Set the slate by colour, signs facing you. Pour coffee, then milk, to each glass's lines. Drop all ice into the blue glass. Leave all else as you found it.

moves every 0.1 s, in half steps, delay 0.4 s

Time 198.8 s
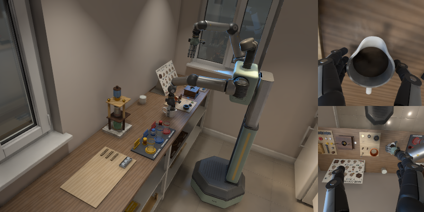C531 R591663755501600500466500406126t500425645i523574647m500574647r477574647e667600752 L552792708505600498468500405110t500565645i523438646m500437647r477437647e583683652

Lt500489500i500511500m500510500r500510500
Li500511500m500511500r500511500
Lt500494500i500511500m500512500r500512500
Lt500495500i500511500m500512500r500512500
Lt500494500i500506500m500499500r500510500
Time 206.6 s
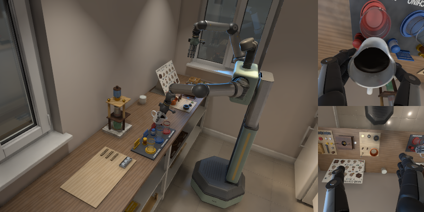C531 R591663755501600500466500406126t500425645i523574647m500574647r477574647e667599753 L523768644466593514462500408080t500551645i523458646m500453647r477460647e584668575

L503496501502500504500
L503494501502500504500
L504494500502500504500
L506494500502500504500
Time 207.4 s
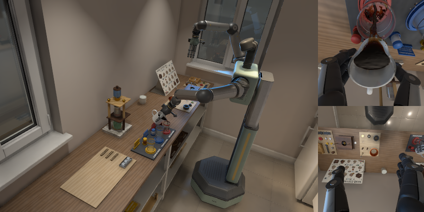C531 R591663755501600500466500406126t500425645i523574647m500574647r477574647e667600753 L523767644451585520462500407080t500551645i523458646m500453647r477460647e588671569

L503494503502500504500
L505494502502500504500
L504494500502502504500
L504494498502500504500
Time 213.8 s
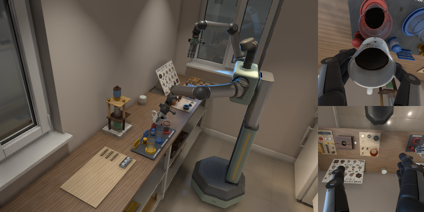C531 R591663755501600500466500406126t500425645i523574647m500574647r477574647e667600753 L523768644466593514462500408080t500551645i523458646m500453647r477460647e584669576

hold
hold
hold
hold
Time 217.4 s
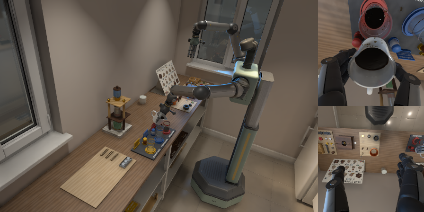C531 R591663755501600500466500406126t500425645i523574647m500574647r477574647e667600753 L523768644466593514462500408080t500551645i523458646m500453647r477460647e584669576

hold
L501492497
L499486492
L495478483
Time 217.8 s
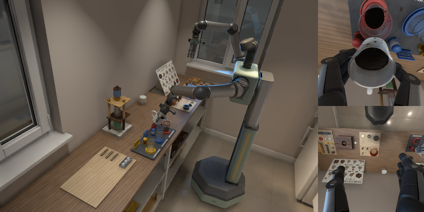C531 R591663755501600500466500406126t500425645i523574647m500574647r477574647e667600753 L523768644466593514462500408080t500551645i523458646m500453647r477460647e584669576

L489470472e508484488
L481462458
L476456447
L472456436
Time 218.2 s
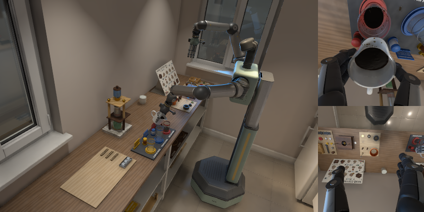C531 R591663755501600500466500406126t500425645i523574647m500574647r477574647e667600753 L522766643466593514462500408080t500551645i523458646m500453647r477460647e585668575

L468460431
L469470435498500501500
L473482440
L478492451e504500494
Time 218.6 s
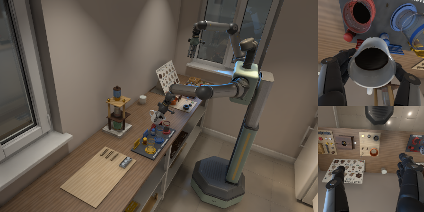C531 R591663755501600500466500406126t500425645i523574647m500574647r477574647e667600753 L517759633466593514462500408080t500551645i523458646m500453647r477460647e589665569

L482498462e503498497
L490502476e497502503
L497502488499498503500e497502503
L500500496
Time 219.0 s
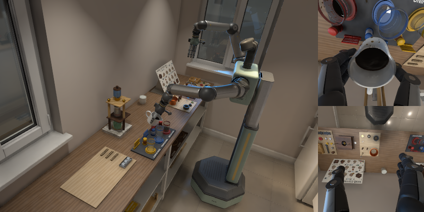C531 R591663755501600500466500406126t500425645i523574647m500574647r477574647e667600753 L511755620466593514462500408080t500551645i523458646m500453647r477460647e591665565

hold
L504494500500500500500
hold
hold
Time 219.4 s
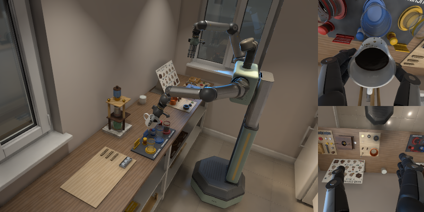C531 R591663755501600500466500406126t500425645i523574647m500574647r477574647e667599753 L508756614465593513462499407080t500551645i523458646m500453647r477460647e592665564

hold
hold
hold
hold
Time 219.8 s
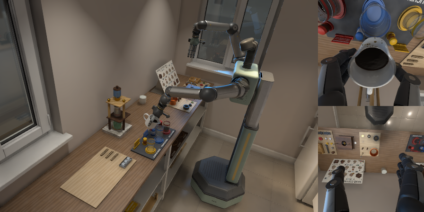C531 R591663755501600500466500406126t500425645i523574647m500574647r477574647e667599753 L508756613466593513462499407080t500551645i523458646m500453647r477460647e592665564

hold
hold
hold
L503504501503500507500
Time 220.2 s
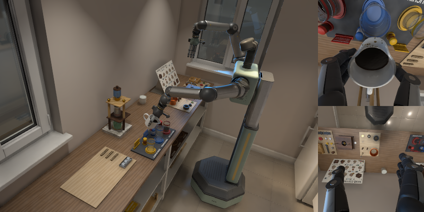C531 R591663755501600500466500406126t500425645i523574647m500574647r477574647e667599753 L508756613465593513462499407080t500551645i523458646m500453647r477460647e592665564

L504512500506502515500
L508508499511502521500
L508494499514500529500
L508488499511498528500
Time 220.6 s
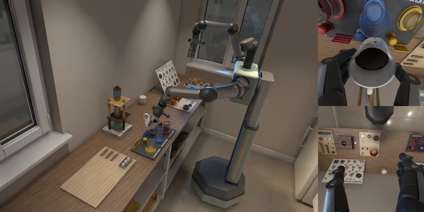C531 R591663755501600500466500406126t500425645i523574647m500574647r477574647e667599753 L508756614465593513462499407080t500551645i523458646m500453647r477460647e592665564

L509488501508500520500
L507492501505500513500
hold
L503496503502500504500
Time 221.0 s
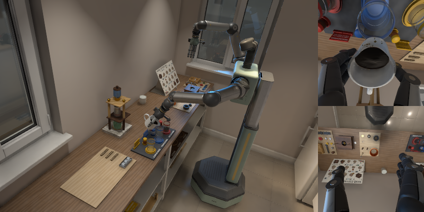C531 R591663755501600500466500406126t500425645i523574647m500574647r477574647e667599753 L508758613452585520462500408080t500551645i523458646m500453647r477460647e599669556

L503494501502500504500
L506494500502500504500
L506492500502500504500
L504494500502500504500
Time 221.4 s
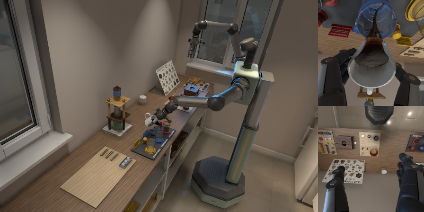C531 R591663755501600500466500406126t500425645i523574647m500574647r477574647e667600753 L508757613443579523462500407080t500551645i523458646m500453647r477460647e603672551

L504494500502500504500
L505496502502500504500
L505494502502502504500
L504494500500500504500
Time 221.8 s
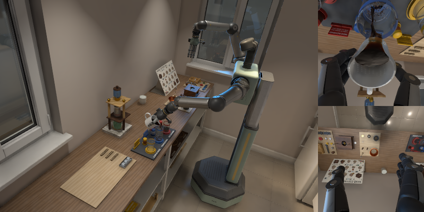C531 R591663755501600500466500406126t500425645i523574647m500574647r477574647e667599753 L508757613441577524463500407080t500551645i523458646m500453647r477460647e605672550

L504494500500500504500
L504494500502500504500
L504494500502500504500
hold
